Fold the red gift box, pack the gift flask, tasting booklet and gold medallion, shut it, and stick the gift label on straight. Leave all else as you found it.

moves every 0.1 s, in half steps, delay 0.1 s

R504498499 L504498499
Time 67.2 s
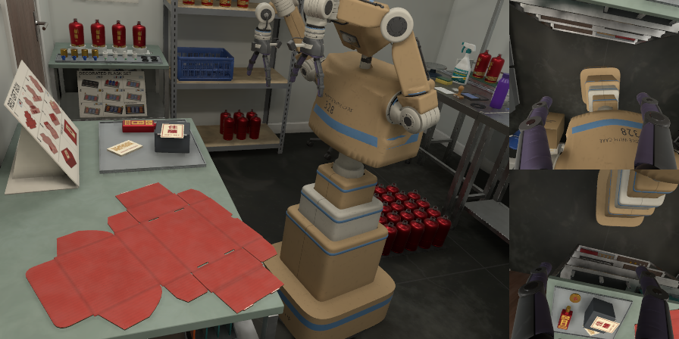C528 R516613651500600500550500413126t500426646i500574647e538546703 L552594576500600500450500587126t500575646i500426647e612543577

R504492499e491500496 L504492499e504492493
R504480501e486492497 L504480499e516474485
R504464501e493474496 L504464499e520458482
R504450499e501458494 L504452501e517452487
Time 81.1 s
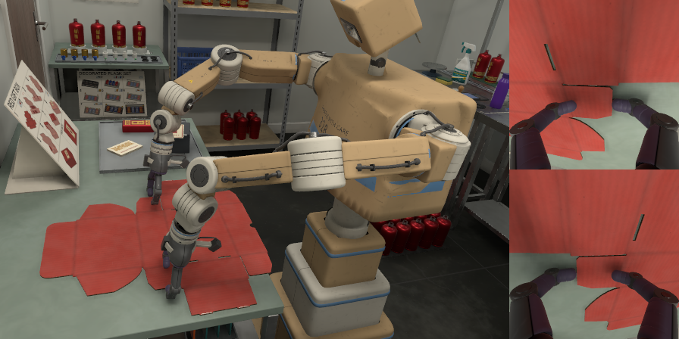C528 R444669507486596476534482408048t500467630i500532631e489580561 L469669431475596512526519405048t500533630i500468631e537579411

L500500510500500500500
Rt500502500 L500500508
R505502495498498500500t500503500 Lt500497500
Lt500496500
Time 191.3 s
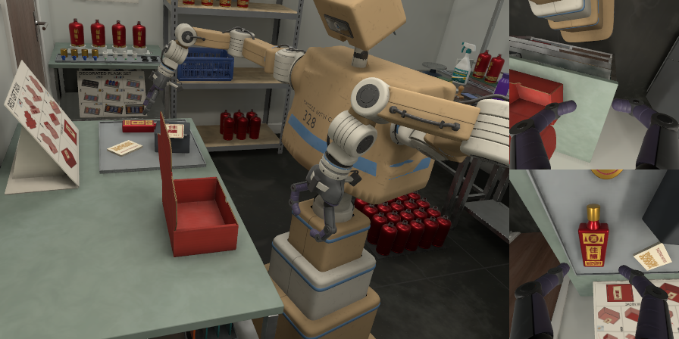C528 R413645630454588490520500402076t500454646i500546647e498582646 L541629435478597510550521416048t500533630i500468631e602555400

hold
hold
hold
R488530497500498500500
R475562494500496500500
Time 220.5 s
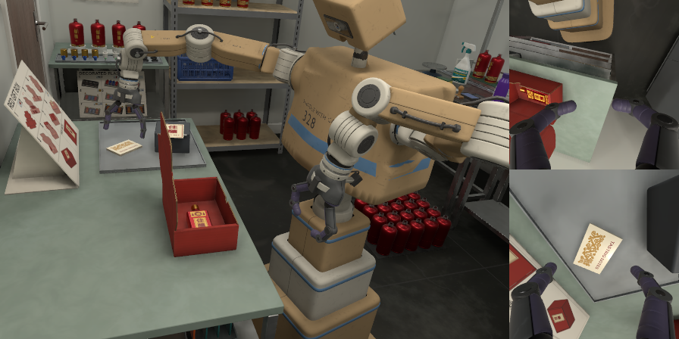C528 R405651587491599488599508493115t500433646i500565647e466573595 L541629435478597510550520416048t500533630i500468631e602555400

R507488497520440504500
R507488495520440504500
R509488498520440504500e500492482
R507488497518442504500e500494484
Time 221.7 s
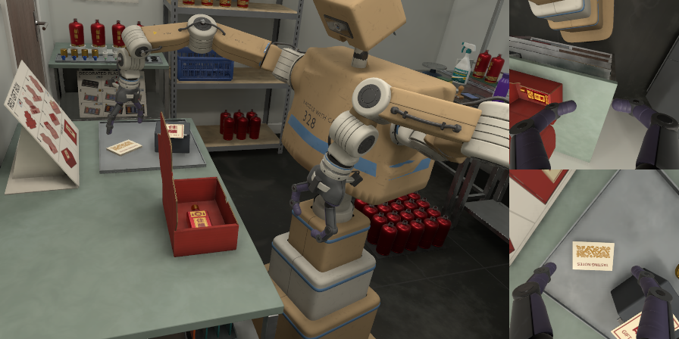C528 R406646586485598509555500584116t500433646i500566647e468566594 L541629435478597510550521416048t500533630i500468631e603555400

hold
hold
R504496501
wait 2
R500528502
R496562501
R493576503e488562481
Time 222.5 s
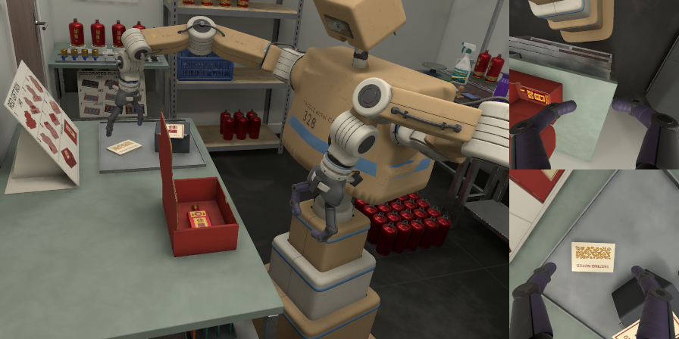C528 R405653586486599509555500583116t500433646i500566647e467570593 L541629435478597510550521416048t500533630i500468631e603555400

R494570501e489564477
R500556502
R502536500 L504498501
R504518501
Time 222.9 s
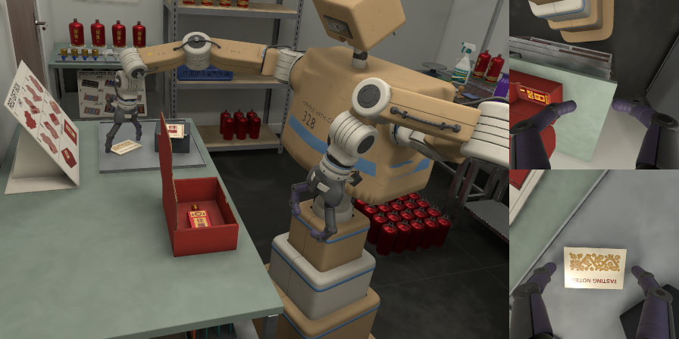C528 R404665587486599510555500583116t500433646i500566647e465580590 L541629435478597510550521416048t500533630i500468631e603555400

hold
hold
hold
Ri500499500
hold
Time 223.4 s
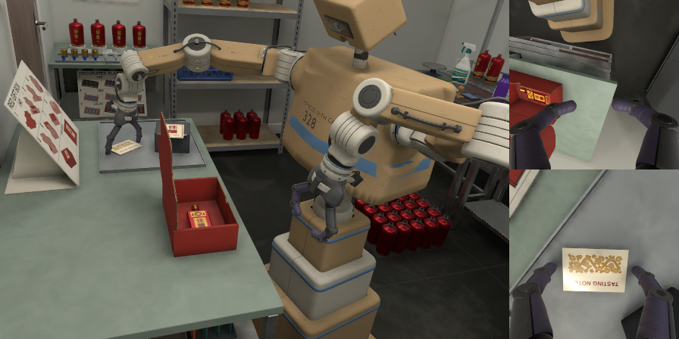C528 R404666587485598509555501583117t500433646i500567646e465581590 L541629435478597511550521416048t500533630i500468631e603555400

hold
Ri500498501 L500496502
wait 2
Ri500497501
Rt500506500i500492501
Rt500512500i500487500
hold
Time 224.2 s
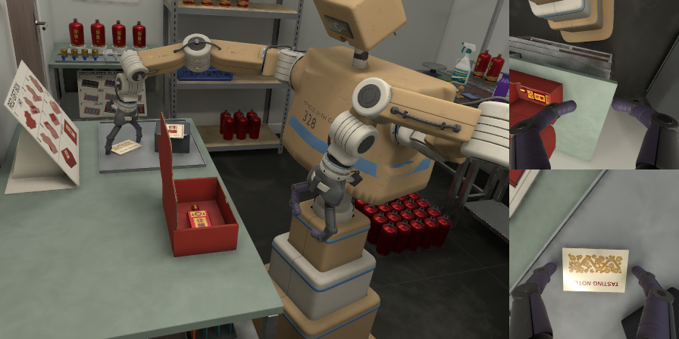C528 R403666586485598509555500583114t500435646i500566646e465581590 L541629435478597511550521416048t500533630i500468631e602555400

Rt500511501i500486501
Rt500509501i500492501
Ri500492501
Rt500496500
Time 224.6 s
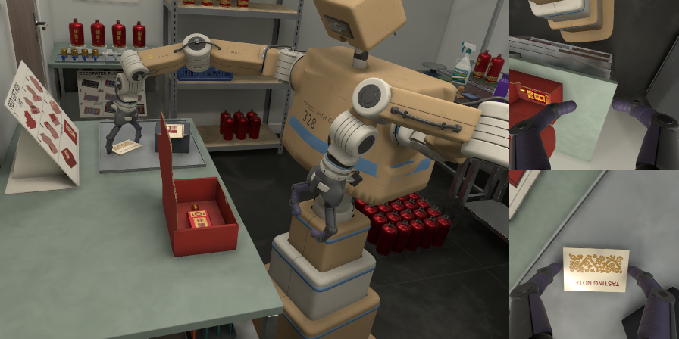C528 R403666586485598509555501583102t500441646i500560645e465581590 L541629435478597511550521416048t500533630i500468631e602555400

Ri500492501
Ri500492501
Rt500505501i500491502
Rt500512501i500484502
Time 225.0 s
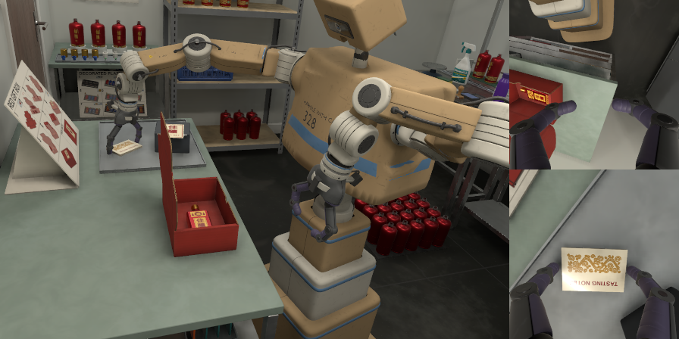C528 R404666587485598510555500583103t500438646i500558645e465581590 L541629435478597511550521416048t500533630i500468631e602555400

Rt500516501i500478501
Rt500514501i500478501
Rt500512501i500480501
Rt500512501i500480501
hold
Rt500513500i500479500
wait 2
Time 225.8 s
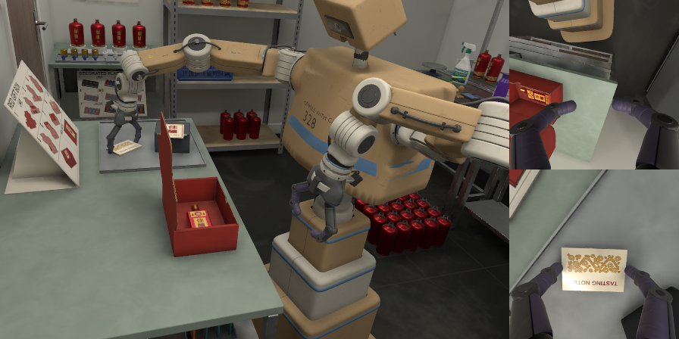C528 R404665587485598510555500583095t500444646i500555646e465581590 L541629435478597511550521416048t500533630i500468631e602555400

R504500501
R504496501
R504492501
R504488501
R504480501 L504498501
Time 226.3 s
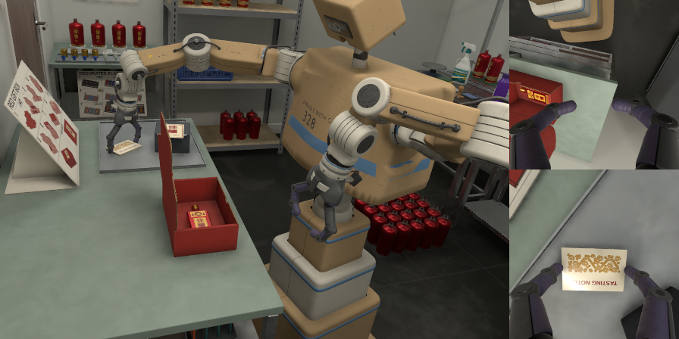C528 R403665587485598509555500583094t500444646i500554646e465580590 L541629435478597510550521416048t500533630i500468631e602555400

R506476501
R506482501t500510500
Rt500507500
Rt500505500i500494500
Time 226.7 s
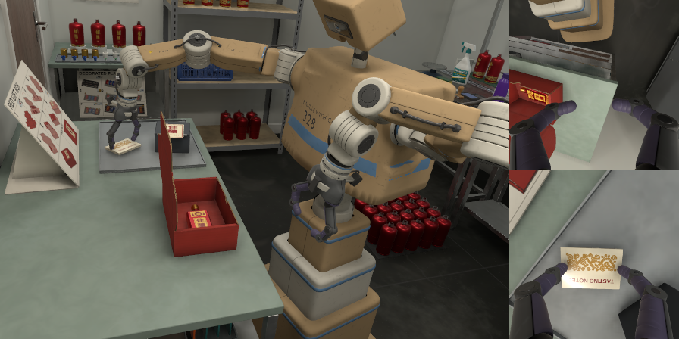C528 R404662587485598509555500583077t500451646i500544647e465578591 L541629435478597510550521416048t500533630i500468631e602555400

Rt500503500i500496500
R506490499t500501500i500499500
R506462499499498506500
R506430501497496512500t500499500i500501500
R507402504494494517500
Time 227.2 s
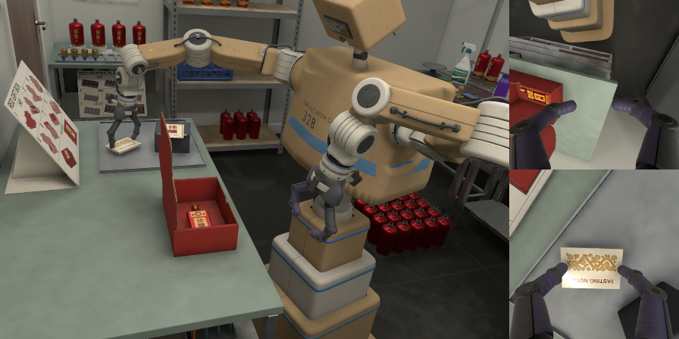C528 R404657587483598509554502584077t500451646i500544647e467573597 L541629435478597511550521416048t500533630i500468631e602555400

R508390502491492523500t500498500i500507500
R506388501490490525500t500498500
R506384501490490525500
R506386501491490523500
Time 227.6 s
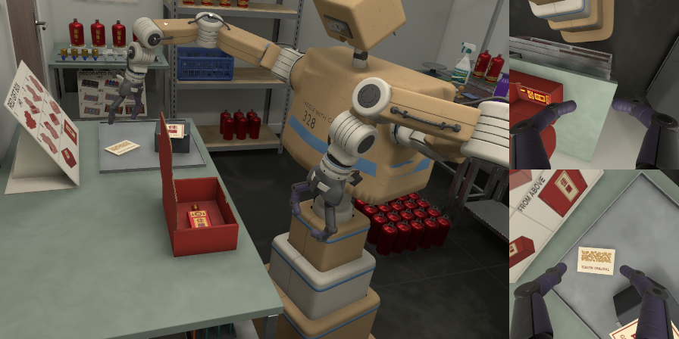C528 R404634587466594501547516587084t500449646i500550647e474563615 L541629435478597511550521416048t500533630i500468631e602555400

R506388499491492523500
R504384501490492525500e531470536
R504384501492490525500e532466530
R506384501492490525500
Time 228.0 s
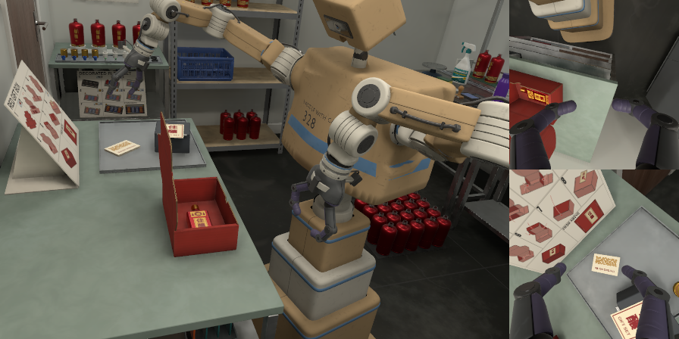C528 R404610587450586492537530588086t500449646i500551647e482557624 L541629435478597511550521416048t500533630i500468631e602555400

R509390498491492523500
R518398482490490518500
R533416462489486512500
R550450440487484503500
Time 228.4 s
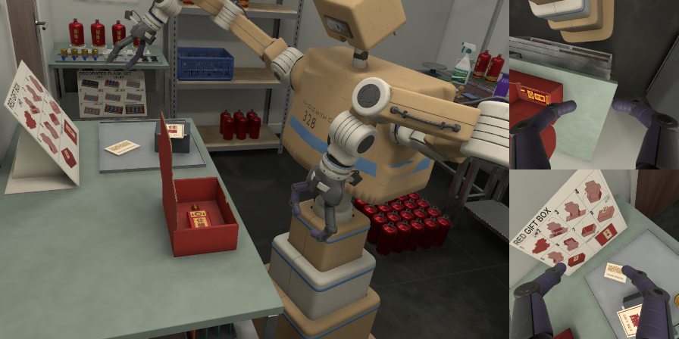C528 R406588584438577482525541588086t500449646i500551647e486554627 L541629435478597510550521416048t500533630i500468631e602555400

R564478422487482495500e508484500
R572494416488482489500e511476496
R575498412487482487500e506478491
R575498410487482485500
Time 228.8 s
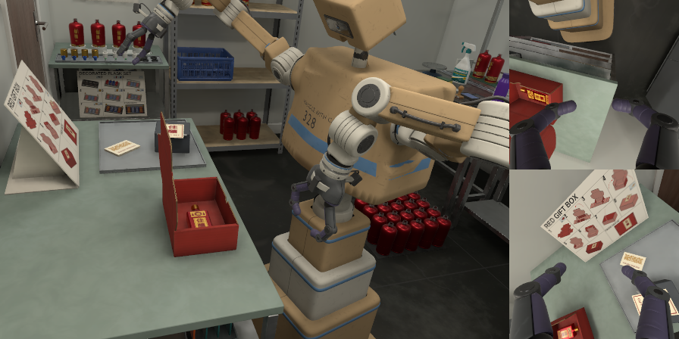C528 R419584568443576468516548586086t500449646i500551647e488550627 L541629435478597510550520416048t500533630i500468631e602555400

R573498412489480485500
R573500410491480486500
R573500412491482484500
R573500412491484484500
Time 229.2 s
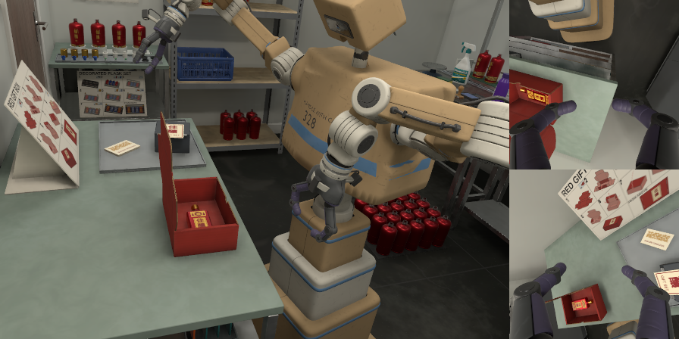C528 R434584549456578456509553584086t500449646i500551647e486547623 L541629435478597510550520416048t500533630i500468631e602555400

R573498412493484484500e492476461
R573498410495482487500e492474455
R573500412495484487500e490476451
R573500412495484487500
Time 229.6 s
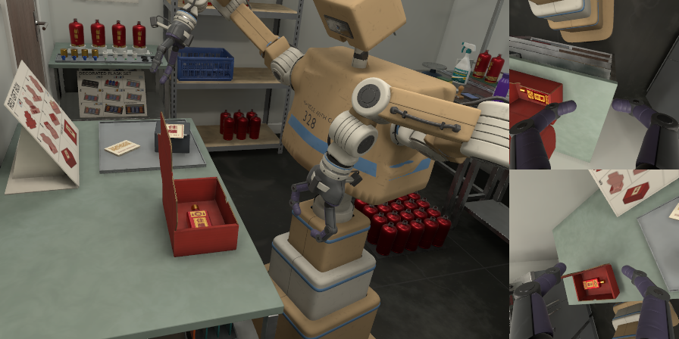C528 R449584530469580449505555583086t500449646i500551647e485542614 L541629435478597510550520416048t500533630i500468631e602555400

R573500412497484487500
R571500411498484489500
R573500410498484491500
R572498414498484491500
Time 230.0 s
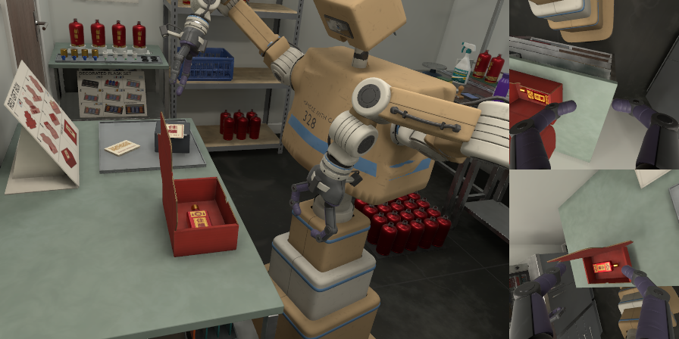C528 R464584510481581445500556583086t500449646i500551647e483537600 L541629435478597510550520416048t500533630i500468631e602555400

R572498414497486493500
R571498413499486494500
R570504415501486496500
R559528427509486498500
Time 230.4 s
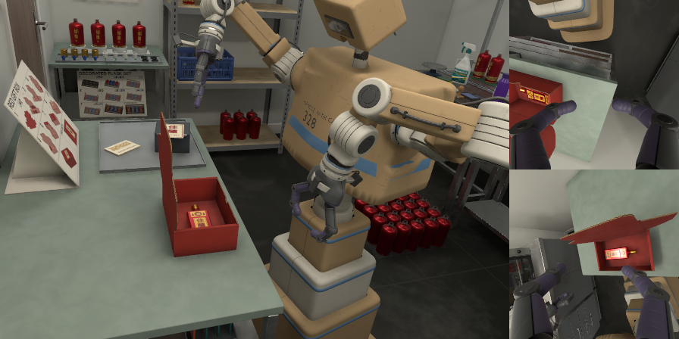C528 R479584491491582444495556583086t500449646i500551647e484534583 L541629435478597510550520416048t500533630i500468631e602555400

R547554445516486502500
R525580469523488507500
R511600488528488510500
R502606500532490511500
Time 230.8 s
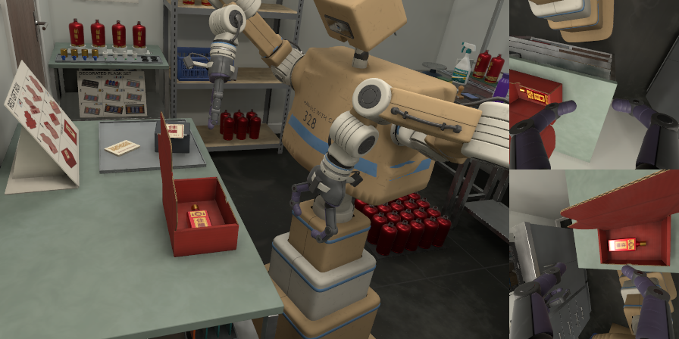C528 R487598481493589455485544589086t500449646i500551647e486536565 L541629435478597511550521416048t500533630i500468631e602555400

R502610502532492511500
R502608500532492511500e525530415
R502610500534492512500
R502608500534492512500
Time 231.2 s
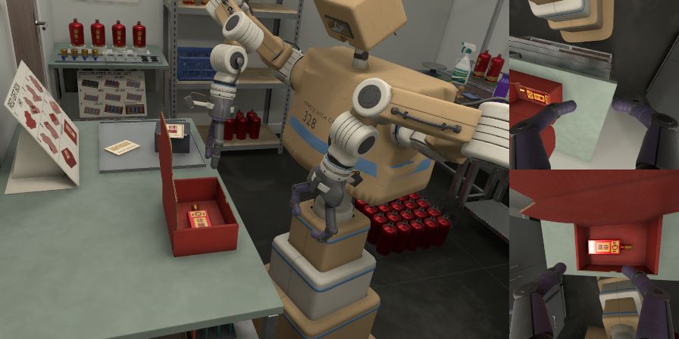C528 R487622481489597478477519595086t500449646i500551647e491542547 L541629435478597510550521416048t500533630i500468631e602555400

R502602500530492511500
R502562502517494508500
R501520504
R501498506500500502500
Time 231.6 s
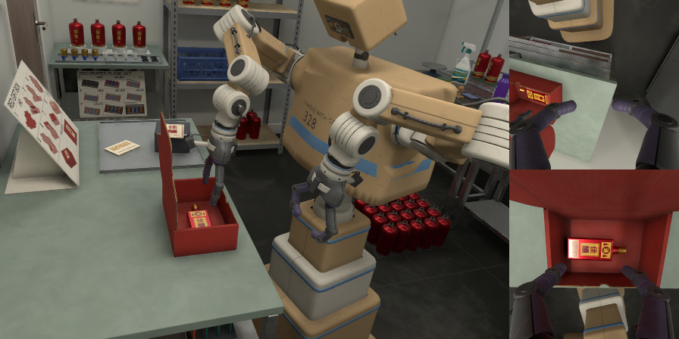C528 R487640481484599495471500596086t500449646i500551647e496550536 L541629435478597511550521416048t500533630i500468631e602555400

R501496504
hold
hold
R499498504
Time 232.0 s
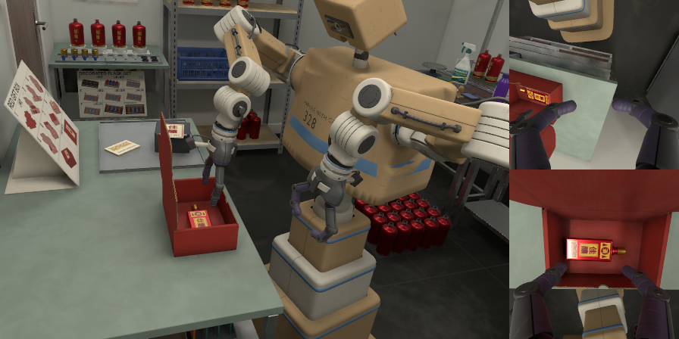C528 R487640481483598495471500596086t500449646i500551647e496550535 L541629435478597511550521416048t500533630i500468631e602555400

R497500505
hold
hold
hold
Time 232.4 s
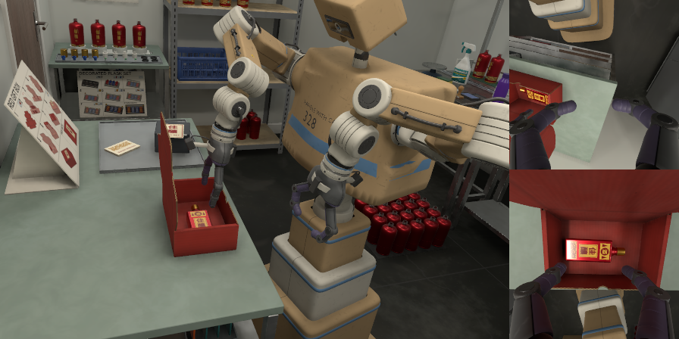C528 R486640481483598495471500596086t500448646i500551647e496550536 L541629435478597511550521416048t500533630i500468631e602555400

Rt500498500i500502500
Rt500494501i500507501
Rt500486501i500515501
Rt500481500i500515501
Rt500485499i500515499
hold
